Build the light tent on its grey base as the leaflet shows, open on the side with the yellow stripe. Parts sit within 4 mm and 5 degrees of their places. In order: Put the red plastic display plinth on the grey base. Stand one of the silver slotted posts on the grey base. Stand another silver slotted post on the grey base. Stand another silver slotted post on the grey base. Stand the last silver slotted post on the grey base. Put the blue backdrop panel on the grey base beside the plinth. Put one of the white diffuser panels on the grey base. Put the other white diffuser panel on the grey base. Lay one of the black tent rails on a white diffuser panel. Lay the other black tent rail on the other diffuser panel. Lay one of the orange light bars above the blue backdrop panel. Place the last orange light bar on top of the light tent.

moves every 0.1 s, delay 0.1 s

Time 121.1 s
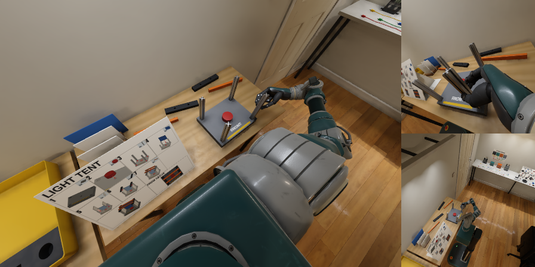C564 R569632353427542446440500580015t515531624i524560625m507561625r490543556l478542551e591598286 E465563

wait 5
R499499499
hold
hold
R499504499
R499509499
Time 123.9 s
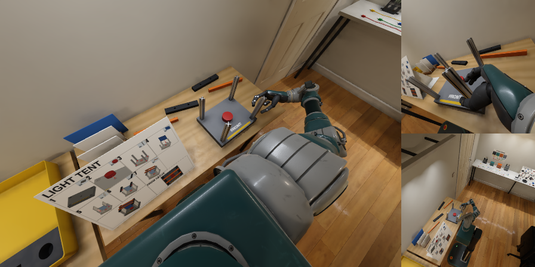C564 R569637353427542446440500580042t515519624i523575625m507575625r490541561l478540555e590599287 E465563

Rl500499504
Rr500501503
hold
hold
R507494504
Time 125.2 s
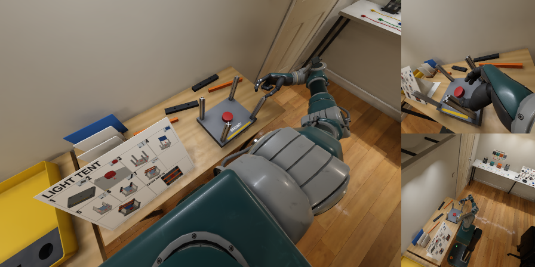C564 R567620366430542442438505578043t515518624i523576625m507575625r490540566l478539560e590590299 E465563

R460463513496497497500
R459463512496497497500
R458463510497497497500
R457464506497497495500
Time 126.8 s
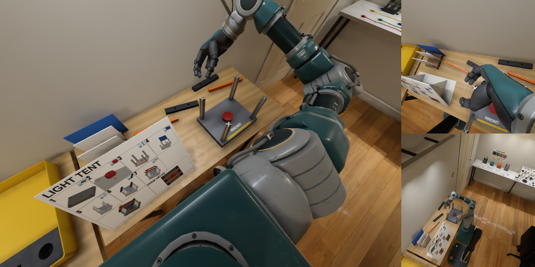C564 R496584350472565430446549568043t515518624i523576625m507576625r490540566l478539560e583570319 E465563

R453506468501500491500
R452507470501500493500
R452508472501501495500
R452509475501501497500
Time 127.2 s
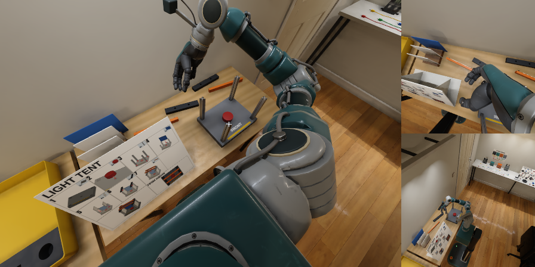C564 R479586338480570431453555569043t515518624i523576625m507576625r490540566l478539560e566578328 E465563

R452509476501501499500
R453509478501501499500
R457509479501501499500
R466507483
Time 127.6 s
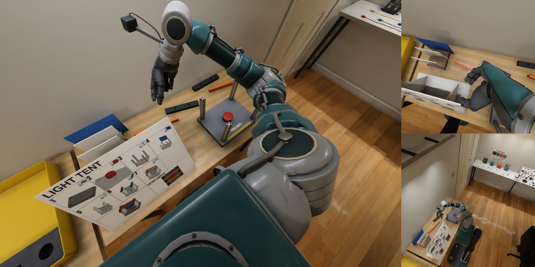C564 R456591328483571432456556570043t515518624i523576625m507576625r490540566l478539560e547584334 E465563

R476504488500501500500
R488502493
hold
hold
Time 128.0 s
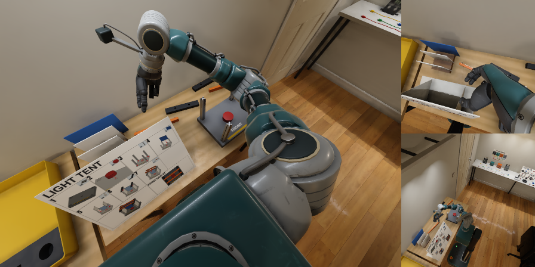C564 R446593323483572432457556571043t515518624i523576625m507576625r490540566l478539560e537586335 E465563

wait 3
R500500499
hold
hold
R500500498
hold
hold
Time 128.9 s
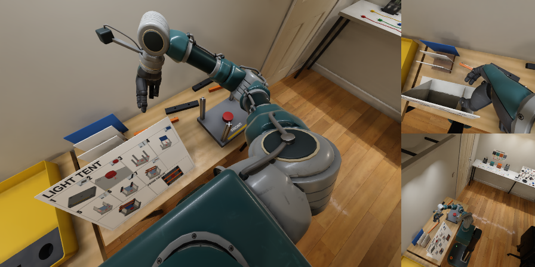C564 R445593323482572432457556571043t515518624i523576625m507576625r490540566l478539560e537587335 E465563

Rt500499500i500501500
Rt500493501i500509502m499505501r500500504l501500501
Rt500482502i499516502m499515502r499501525l501498514
Rt500475499i498524499m498524501r496526550l499510538
Rt500478497i498521497m498524499r496552550l493542546
Rm498516498r498563528l492562528
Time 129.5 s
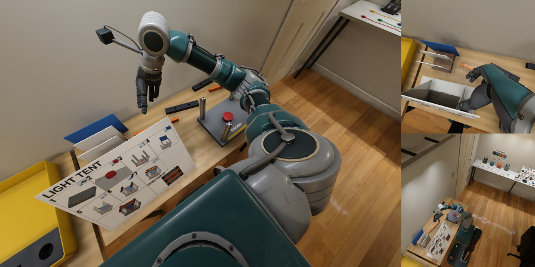C564 R445593323482572432457556571067t515505626i523589628m506586627r490539582l480536569e537587335 E465563

Rr501536507l495550505
Rr501517498l499527493
Rm500501500r500508498l500511495
hold
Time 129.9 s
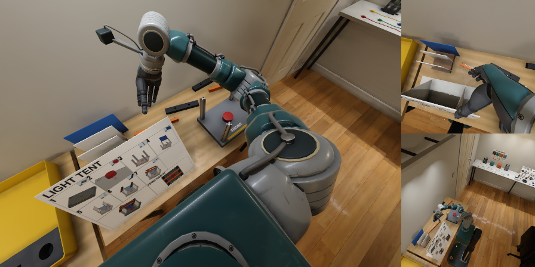C564 R445593323482572432457556571096t515489623i521606624m504606625r488601623l472599605e537587335 E465563

hold
hold
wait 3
R494492497502503501500t500508501i500492501m500496500r500495500l500497502
R488482496503505502500t500514501i500487501m500490500r500490500l501493504
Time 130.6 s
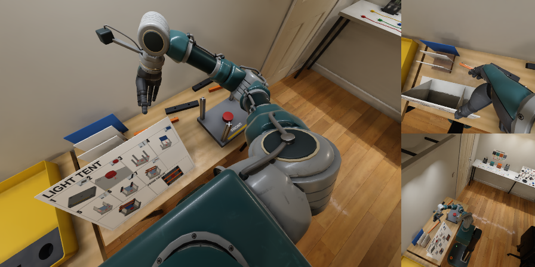C564 R445593323482572432457556571096t515488623i521606624m504606625r487607621l472605602e537587335 E465563

R480471494504507503500t500515501i500486501m500488500r500488500l501491504
R475464492505510504500t500513500i500488500m500488500r500488500l501491504e476479510
R471459491506512505500t500513500i500488500m500488500r500487500l500492503e473471511
R470456491506512506500t500514500i500489500m500488500r500487500l500492502e472468510
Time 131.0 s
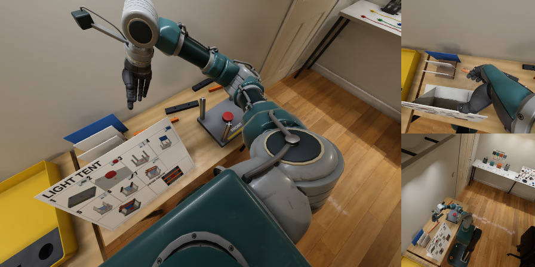C564 R438583322473574439463551578072t515504624i521590626m504594625r487594621l473595607e529581338 E465563

R470456491506512506500t500514500i500488500m500488500r500488500l500488501e473462509
R469456491506513506500t500510500i500488500m500488500r500488500l500486501e471461506
R468457490507513506500t500502500i500495500m500488500r500489500l500487500e468459502
R466461487509512507500t500501500i500496500m500495500r500495500l500495500e469457499
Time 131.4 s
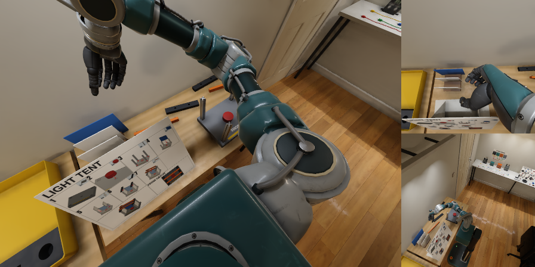C564 R424564319456576452474541588041t515521624i521574626m504579625r487578621l473581609e517566342 E465563

R464467485511511507500t500498500m501500500r500497500l500496500
R464475483514510507500t501505499i500495499m500500499
R466487481516508506500t500501500i500499500m500497500
R469500479517505505500t500503500i500499500m500499500
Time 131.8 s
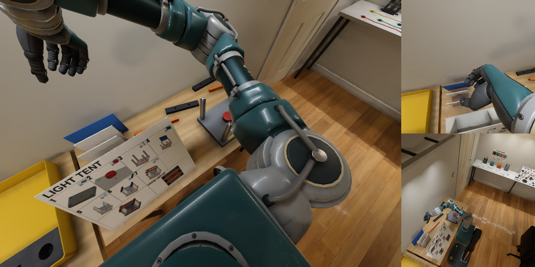C564 R409550315443577472486524596036t515521624i521570625m504574625r487571621l472573609e501550340 E465563

R474513479518502504500t500508499i500496500m500498500e477491490
R478523480519500504500t500501500i500501500m500499500e482486490
R481532482519498502500e485492492
R481539484518496501500e483503491
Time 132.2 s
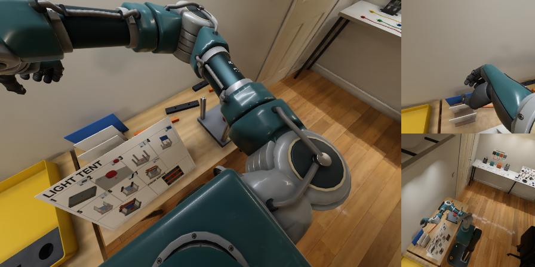C564 R399553309438578493489501599027t515527624i521567625m504571625r487571621l472573609e491544335 E465563

R479545489516493499500e487513494
R477548496512491498500t500499500e490517495
R478547506507489496500
R480546515502487494500e509527505
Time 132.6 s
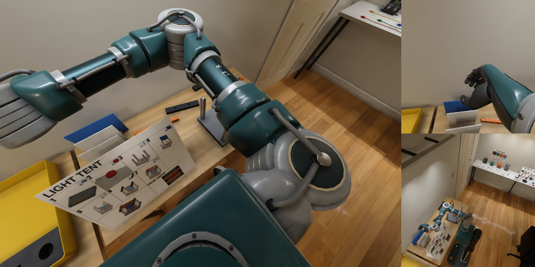C564 R389573305438578508480475595031t515524624i521570625m504571625r487571621l472573609e485548333 E465563

R482543524497486492500e517526509
R483538529493485491500e517519508
R484535531492485491500e515510507
R485535530491486492500
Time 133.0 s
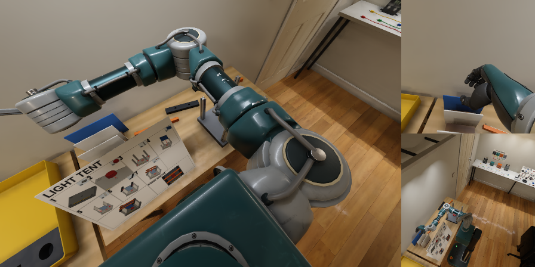C564 R381592313447585494459480589032t515524624i521570625m504570625r487571621l472573609e489557335 E465563

R487536526492489493500
R490535520494492495500
R494531510497495497500
R498523503e500510498
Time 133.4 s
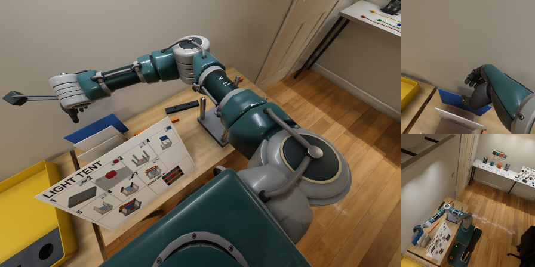C564 R376605322458588479444494583032t515524624i521570625m504570625r487571621l472573609e491562335 E465563

R500512499
hold
R500500499
hold
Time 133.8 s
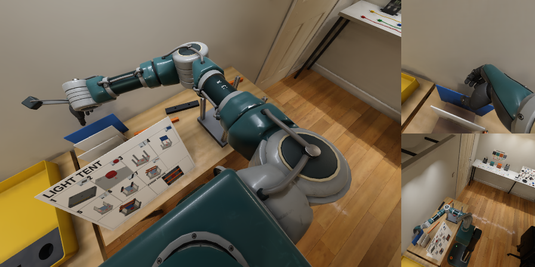C564 R375614324460588476442496581032t515524624i521570625m504570625r487571621l472573609e491564334 E465563

R500501499499500500500
R500505499497500498500
R500510499495500497500
R500517498496500498500
R500522499498500499500
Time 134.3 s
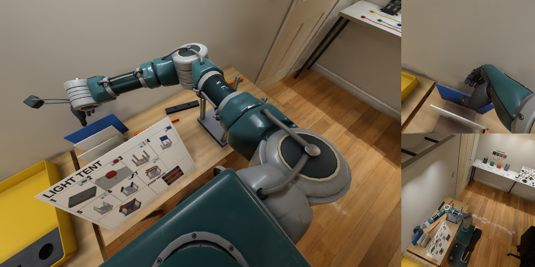C564 R375616324462588472442500581032t515524624i521570625m504570625r487571621l472573609e490565334 E465563

R501525498499500499500
R500524499e498510496
R500522498
R500518499
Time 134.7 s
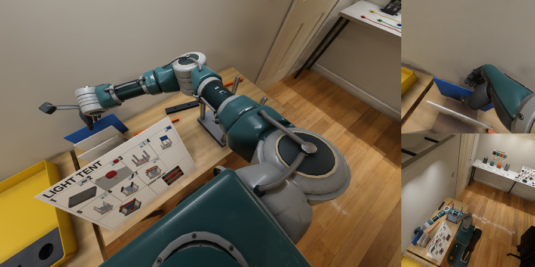C564 R376625324463588470442503581032t515524624i521570625m504570625r487571621l472573609e490570333 E465563

R500511498
hold
hold
hold
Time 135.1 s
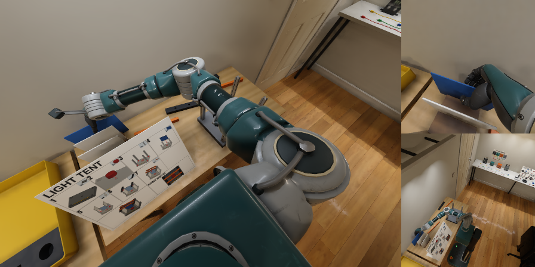C564 R376631324463588470442503581032t515524624i521570625m504570625r487571621l472573609e490573332 E465563

hold
Rt500502500i500497500m500498500r500497500l500497500
Rt500504500i500495500m500495500r500495500l500495500
Rt500504500i500495500r500495500l500495500
Rt500504500i500495500m500495500r500495500l500495500
Rt500504500i500495500m500495500r500495500l500495500
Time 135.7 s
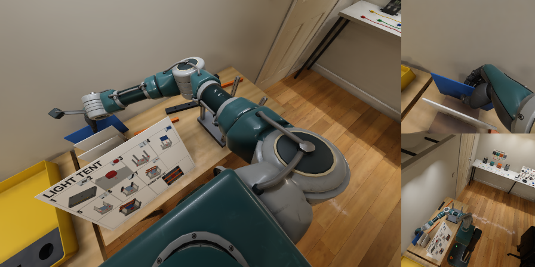C564 R376631324463588470442503581025t515527624i521566625m504566625r487567621l472568609e490573332 E465563

Ri500495500m500495500r500495500l500495500
Rt500503500i500495500m500495500r500495500l500494500
Rt500504500i500495500m500495500r500495500l500494500
Rt500504500i500494500m500495500r500495500l500494500
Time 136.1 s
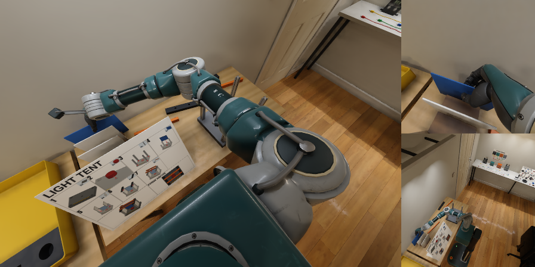C564 R376631324463588470442503581014t515531624i521559626m504560625r487560622l472561609e490573332 E465563

Rt500504500i500494500m500495500r500495500l500494500
Rt500504500i500494500m500495500r500495500l500495500
Rt500504500m500495500r500495500
Rt500504500m500496500
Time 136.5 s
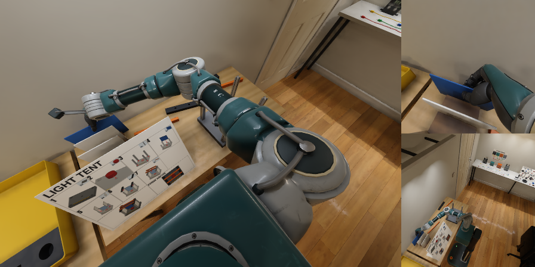C564 R376631324463588470442503581003t515536624i521553626m504554625r487554622l472554609e490573332 E465563

Rt500504498i499496498m500500499r500494500l501496500
Rt501511496i499494497m500499498r501498499
Rt502517493i499491496m500497497r501497499
Rt502518494r501496498
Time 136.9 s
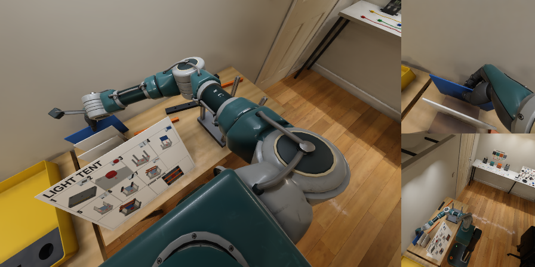C564 R376631324463588470442503581001t515535624i521551625m504552625r487551622l472551610e490573332 E465563

Rr500497499l500498499
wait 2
R500490498r501496498
R501478499
R503464500
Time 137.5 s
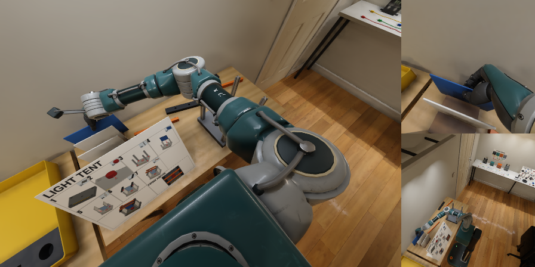C564 R376629324463588470442503581000t515537624i521551625m504552624r487551622l472550609e490573332 E465563

R508458502501501500500e507477509
R521460509502502501500e520477514
R534467516502502502500t501515494i499490496r500499500e535482518
R543472520503502503500e545488518
